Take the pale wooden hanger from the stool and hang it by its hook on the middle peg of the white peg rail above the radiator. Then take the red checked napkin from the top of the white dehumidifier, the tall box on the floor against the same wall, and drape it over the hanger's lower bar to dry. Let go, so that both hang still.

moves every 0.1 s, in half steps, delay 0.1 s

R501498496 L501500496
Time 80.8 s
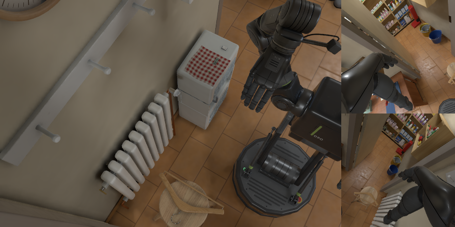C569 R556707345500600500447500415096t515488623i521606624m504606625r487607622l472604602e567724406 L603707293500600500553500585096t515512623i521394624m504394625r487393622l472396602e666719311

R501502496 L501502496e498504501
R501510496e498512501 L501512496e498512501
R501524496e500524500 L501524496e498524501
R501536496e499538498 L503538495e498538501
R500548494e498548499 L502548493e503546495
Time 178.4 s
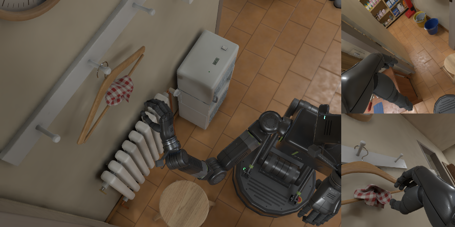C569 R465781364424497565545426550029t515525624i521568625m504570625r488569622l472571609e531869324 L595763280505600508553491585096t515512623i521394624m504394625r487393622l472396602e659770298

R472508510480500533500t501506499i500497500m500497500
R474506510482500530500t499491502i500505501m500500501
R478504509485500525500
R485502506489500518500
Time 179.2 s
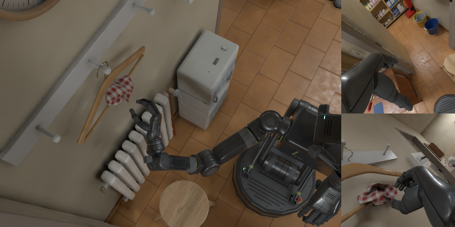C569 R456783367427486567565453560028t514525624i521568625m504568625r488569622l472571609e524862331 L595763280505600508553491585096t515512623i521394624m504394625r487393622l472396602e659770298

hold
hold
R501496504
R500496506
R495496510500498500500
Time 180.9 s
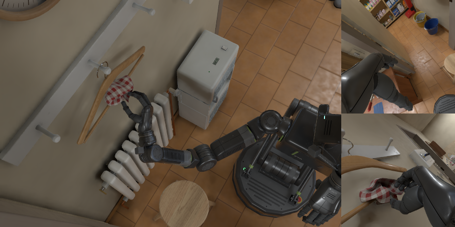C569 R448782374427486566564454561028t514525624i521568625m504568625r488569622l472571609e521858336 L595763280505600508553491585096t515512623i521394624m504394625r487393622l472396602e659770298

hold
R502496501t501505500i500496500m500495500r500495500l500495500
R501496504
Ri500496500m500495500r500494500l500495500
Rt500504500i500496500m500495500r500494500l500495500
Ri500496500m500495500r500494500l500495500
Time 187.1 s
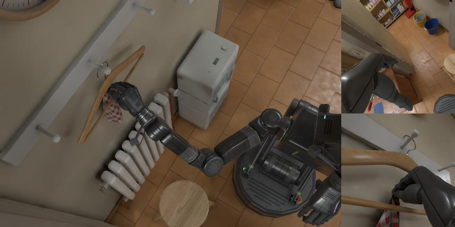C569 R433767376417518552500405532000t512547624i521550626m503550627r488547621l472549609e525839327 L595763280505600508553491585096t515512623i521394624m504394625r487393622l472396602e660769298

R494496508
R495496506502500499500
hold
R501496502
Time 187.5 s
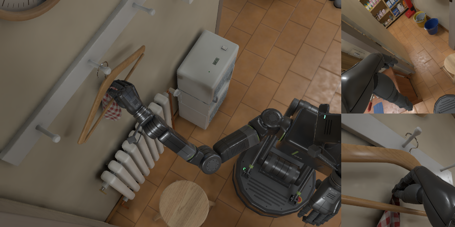C569 R431767378417517553500405531000t512547624i521550626m503550627r488547621l472549609e524839329 L595763280505600508553491585096t515512623i521394624m504394625r487393622l472396602e660769298

hold
hold
hold
hold
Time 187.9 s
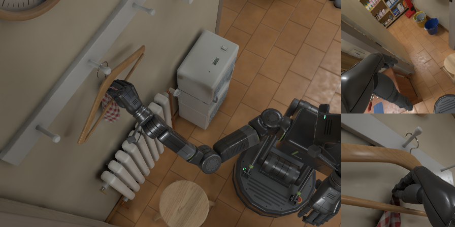C569 R431767379417517553500405531000t512547624i521550626m503550627r488547621l472549609e523839330 L595763280505600508553491585096t515512623i521394624m504394625r487393622l472396602e660769298

R504496501
hold
hold
R512496497502500499500
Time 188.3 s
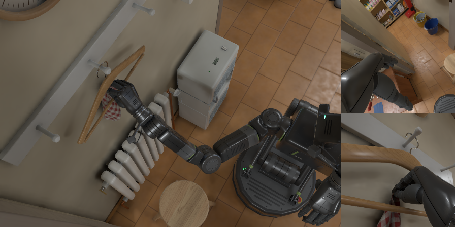C569 R431767379417517553500405531000t512547624i521550626m503550627r488547621l472549609e523839330 L595763280505600508553491585096t515512623i521394624m504394625r487393622l472396602e660769298

R519496492504500499500
R528496488506500498500
R529496485508500498500
R531496485508498500500
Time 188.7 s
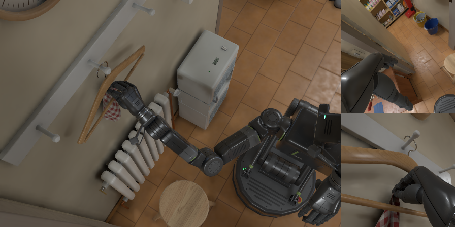C569 R433767377417517553499404529000t512547624i521550626m503550627r488547621l472549609e525839327 L595763280505600508553491585096t515512623i521394624m504394625r487393622l472396602e660769298

R531496485508498500500
R533496484508498500500
R533498484508500500500
R533502484508500500500
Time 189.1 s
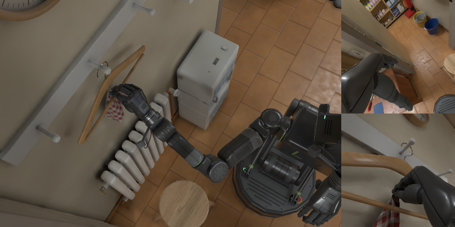C569 R439767373416514553498403523000t512547624i521550625m503550627r488547621l472549609e530839320 L595763280505600508553491585096t515512623i521394624m504394625r487393622l472396602e660769298

R531504485509500502500
R529506485509500502500e515522481
R530506487509500502500e499542498
R531508491509502502500e476570526
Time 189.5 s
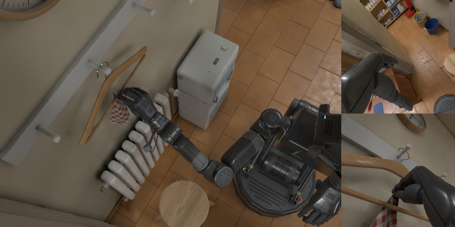C569 R444768370416510553499402517000t512547624i521550625m503550627r488547621l472549609e534841315 L595763280505600508553491585096t515512623i521394624m504394625r487393622l472396602e660769298

R531506487509500504500e462586549
R528508483509500504500e468582549
R526510482509498504500e483564534
R523514487509498504500e493554525
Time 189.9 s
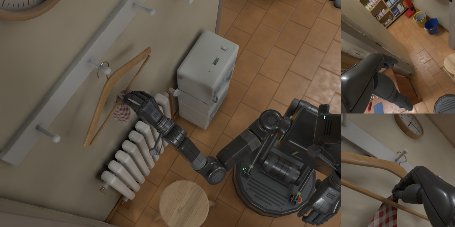C569 R449770367416506554500401511000t512547624i521550625m503550627r488547621l472549609e529855321 L595763280505600508553491585096t515512623i521394624m504394625r487393622l472396602e659770298

R520522490512500505500e493556527
R517524493512500505500e494556531
R515526494512500505500e497556532
R515526495510500505500e497554534
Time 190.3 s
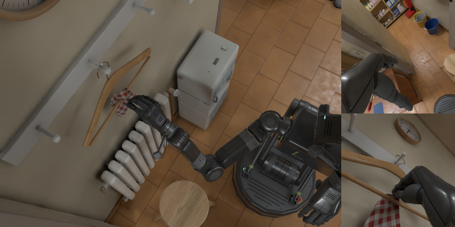C569 R452774365416499554503400504000t512547624i521549625m503550627r488547621l472549609e528866326 L595763280505600508553491585096t515512623i521394624m504394625r487393622l472396602e659770298

R513526494510500505500e498552536
R513522494510500505500e498546536
R512516497509500504500e499536532
R510508497e500522521
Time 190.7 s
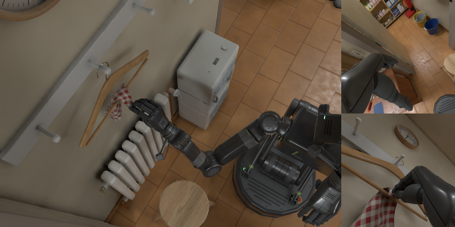C569 R454779364416493553506400497000t512546624i521549625m503550627r488547621l472549609e528876333 L595763280505600508553491585096t515512623i521394624m504394625r487393622l472396602e659770298

hold
hold
R502496501501500502500
hold
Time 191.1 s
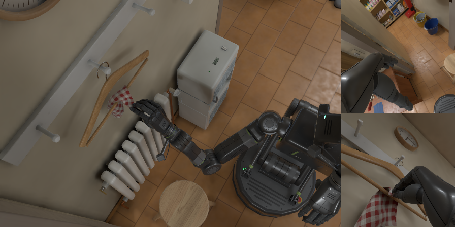C569 R455780364416492553507400496000t512546624i521549625m503550627r488547621l472549609e528878335 L595763280505600508553491584096t515512623i521394624m504394625r487393622l472396602e660769298

hold
hold
hold
hold
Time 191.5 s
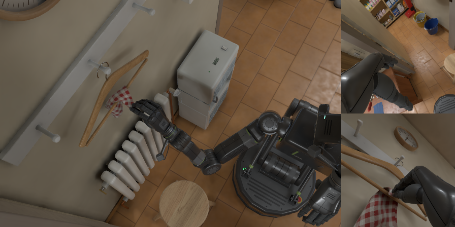C569 R455780364416491553508400495000t512546624i521549625m503550627r488547621l472549609e528878335 L595763280505600508553491585096t515512623i521394624m504394625r487393622l472396602e660769298

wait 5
R504506501
R502514501501500502500e501520516
R501522502503500503500e502530527
R499526502e502532529
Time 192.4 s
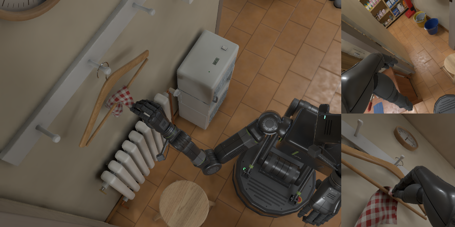C569 R455781364416491553508400495000t512546624i521549625m503550627r488547621l472549609e528880336 L595763280505600508553491585096t515512623i521394624m504394625r487393622l472396602e659769298

R499528504503500503500e509530518
R501530502504500505500e513528509
R501528502e516526504
R499528502502502506500e513524502
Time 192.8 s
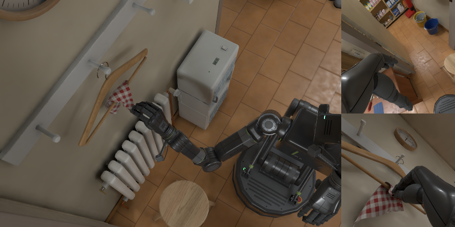C569 R454787364416488553510401493000t512546624i521549625m503550627r488547621l472549609e530886340 L595763280505600508553491585096t515512623i521394624m504394625r487393622l472396602e659770298

R493524506e512518505
R490526507503500503500e509518508
R488520510503500503500
R488522510503500503500
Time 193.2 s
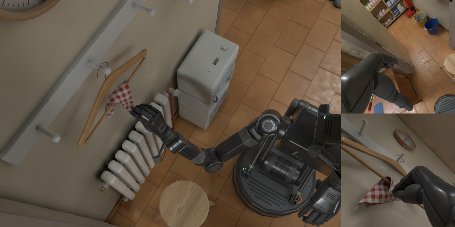C569 R452793365417485553513401492000t512546624i521549625m503550627r488547621l472549609e532890341 L595763280505600508553491585096t515512623i521394624m504394625r487393622l472396602e660769298

R487520512501500504500
R489520512501500504500
R489520512503500503500e500516529
R488518510503500503500e500512527
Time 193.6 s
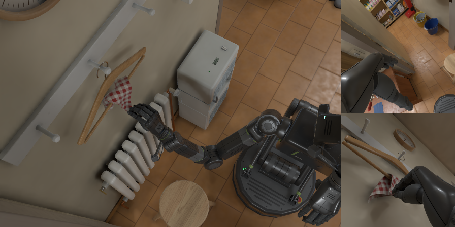C569 R450797367417482553515402491000t512546624i521549625m503550627r488547621l472549609e532893345 L595763280505600508553491585096t515512623i521394624m504394625r487393622l472396602e659770298

R490514509e498510528
R490510509501500502500e494508531
R490508509e494504529
R488506510e495502524
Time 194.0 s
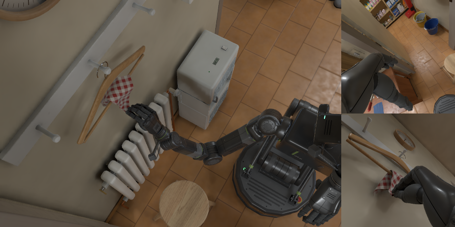C569 R447801369417480552517402489000t512546624i521549625m503550627r488547621l472549609e532895350 L595763280505600508553491585096t515512623i521394624m504394625r487393622l472396602e659770298

R490506509e495500520
R492504507e496500516
R495502506e496500514
R497502505e497500511
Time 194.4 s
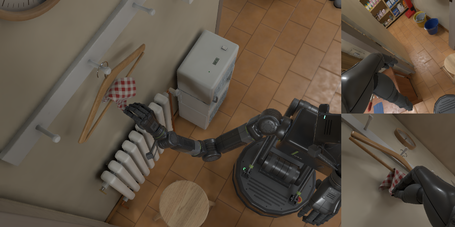C569 R444802370417480552517402489000t512546624i521549625m503550627r488547621l472549609e531895354 L595763280505600508553491585096t515512623i521394624m504394625r487393622l472396602e660769298

R499500502e498500509
Re499500504
hold
hold
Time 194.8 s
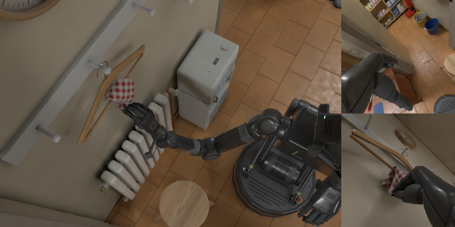C569 R443803371417480552517402489000t512546624i521549625m503550627r488547621l472549609e531895356 L595763280505600508553491585096t515512623i521394624m504394625r487393622l472396602e660769298

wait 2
R506494500
R510492497
R517486493
R522482489499500498500
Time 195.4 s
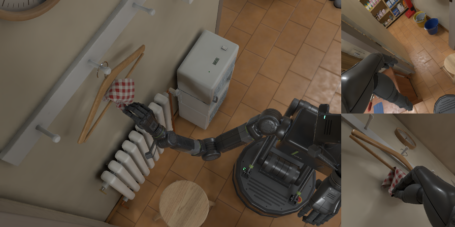C569 R444803371417480553517402489000t512546624i521549625m503550627r488547621l472549609e531895355 L595763280505600508553491585096t515512623i521394624m504394625r487393622l472396602e660769298

R529476485
R535470484497500497500
R538468481497500497500
R540466480497500497500
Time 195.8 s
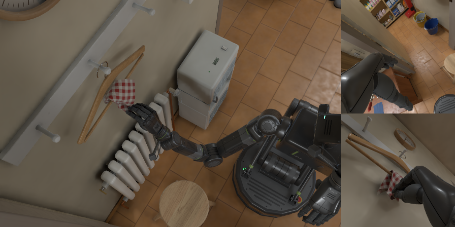C569 R448799368417482553516402490000t512546624i521549625m503550627r488547621l472549609e533893345 L595763280505600508553491585096t515512623i521394624m504394625r487393622l472396602e660769298

R540464480499500496500e511480453
R541462482497500497500e498488486
R537458485496500495500e488486501
R533452486494500495500e479480508
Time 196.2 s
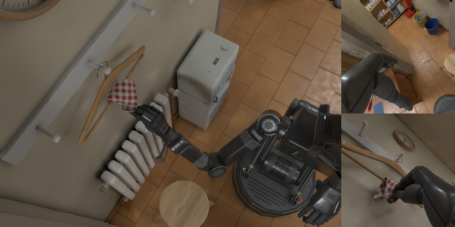C569 R455793364416485553513401492000t512546624i521549625m503550627r488547621l472549609e535889334 L595763280505600508553491585096t515512623i521394624m504394625r487393622l472396602e659770298

R531442487492500494500e472466510
R528438490490500495500e465458515
R525434493488500493500e464448511
R522434496488498493500e463440509
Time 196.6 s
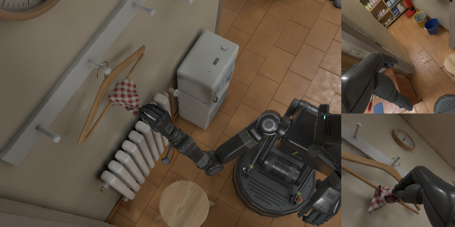C569 R460784361416491554509400497000t512546624i521549625m503550627r488547621l472549609e531884336 L595763280505600508553491585096t515512623i521394624m504394625r487393622l472396602e659770298

R516434497487498491500e465434508
R511436501486500489500e467428508
R504436505486500489500e470422505
R498438509486500489500e479420494
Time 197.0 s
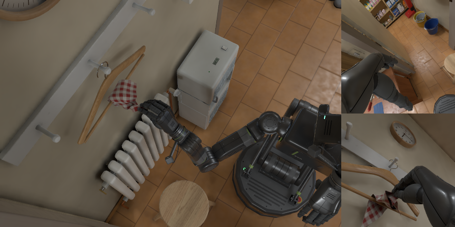C569 R463772361416501554503400506000t512547624i521549625m503550627r488547621l472549609e524871337 L595763280505600508553491585096t515512623i521394624m504394625r487393622l472396602e659770298

R493440512486500489500e489416482
R492440515484500488500e496416478
R489444514486500489500
R489448514486500489500
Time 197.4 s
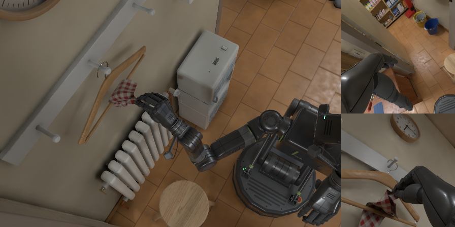C569 R461761363416512553495401516000t512547624i521550626m503550627r488547621l472549609e521855335 L595763280505600508553491585096t515512623i521394624m504394625r487393622l472396602e659770298

R487456514489500491500
R486458517489500491500
R484464517489500491500
R486466517490502493500
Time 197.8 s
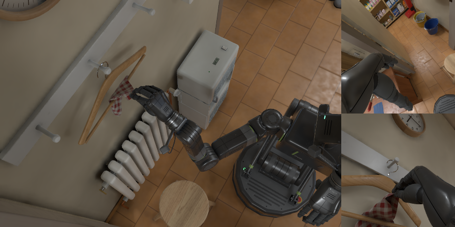C569 R458753365418523552489404524000t512547624i521550626m503550627r488547621l472549609e521841333 L595763280505600508553491585096t515512623i521394624m504394625r487393622l472396602e659770298

R486472515491500492500
R486474515494500493500
R486484515494500493500
R487492514
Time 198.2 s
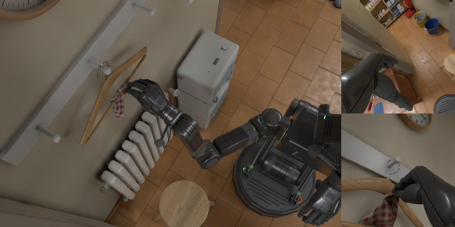C569 R455748368419531551483406530000t512548624i521551626m503550627r488547621l472549609e522831333 L595763280505600508553491585096t515512623i521394624m504394625r487393622l472396602e659770298

R487500512495500497500
R488504510
R492504509
R495504506
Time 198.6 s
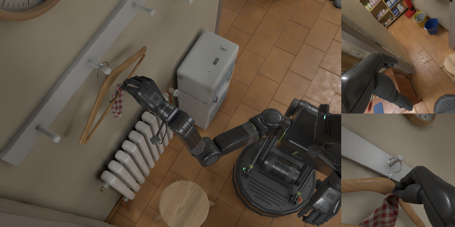C569 R451748370420534550481407533000t512548624i521551626m503550627r488547621l472549609e522828335 L595763280505600508553491585096t515512623i521394624m504394625r487393622l472396602e659770298

R499504504
R501504502
hold
R502498501
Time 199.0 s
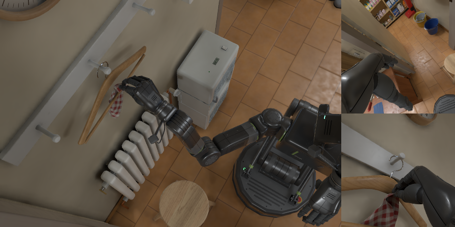C569 R450750371420534550481407533000t512548624i521551626m503550627r488547621l472549609e522829335 L595763280505600508553491585096t515512623i521394624m504394625r487393622l472396602e659770298

hold
hold
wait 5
R506500500
R508502498502500501500
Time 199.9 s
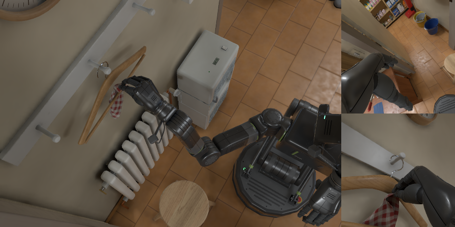C569 R450750371420534550481407533000t512548624i521551626m503550627r488547621l472549609e522829335 L595763280505600508553491585096t515512623i521394624m504394625r487393622l472396602e659770298

R512510492503500503500
R515514487504500505500
R518522482506500505500
R522524481506500507500
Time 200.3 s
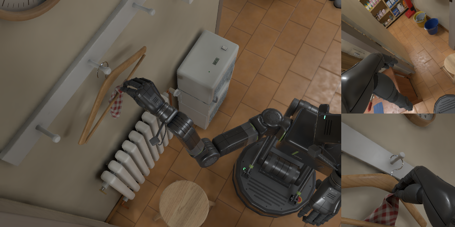C569 R451752370420532551483407531000t512548624i521551626m503550627r488547621l472549609e521833335 L595763280505600508553491585096t515512623i521394624m504394625r487393622l472396602e659770298

R523526481508500506500
R523526481506500507500
R522528481508500506500
R520530482509500508500
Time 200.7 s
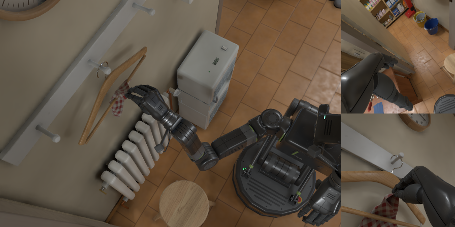C569 R455757366418526552486404526000t512548624i521551626m503550627r488547621l472549609e521842333 L595763280505600508553491585096t515512623i521394624m504394625r487393622l472396602e659770298

R516532483509500508500
R513532486509500508500
R511534488509500508500
R510536491509500508500
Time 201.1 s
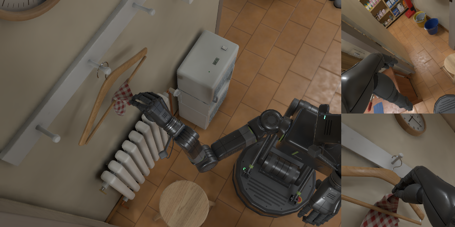C569 R457763362417519553491403521000t512547624i521550626m503550627r488547621l472549609e521853334 L595763280505600508553491585096t515512623i521394624m504394625r487393622l472396602e659770298

R508536491509500508500
R506536492510500507500
R504536493510500507500
R501536496510500507500
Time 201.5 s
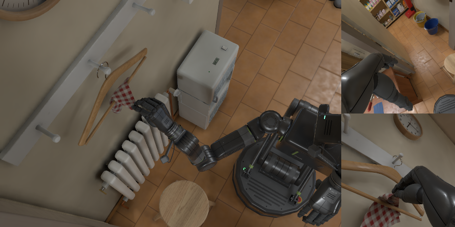C569 R458771361416511554496401515000t512547624i521550626m503550627r488547621l472549609e522864337 L595763280505600508553491585096t515512623i521394624m504394625r487393622l472396602e659770298

R499536496510500507500
R496534499510500507500
R492532502510500505500
R490530503510500505500
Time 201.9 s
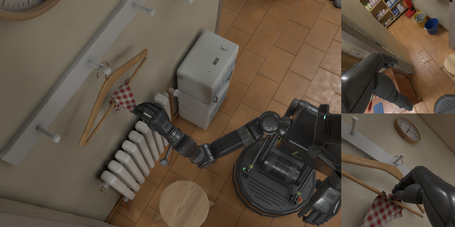C569 R457778360416503554501400508000t512547624i521550625m503550627r488547621l472549609e523874342 L595763280505600508553491585096t515512623i521394624m504394625r487393622l472396602e659770298

R491530505510500505500
R491530505510500505500
R489528505510500505500
R487526506510500505500
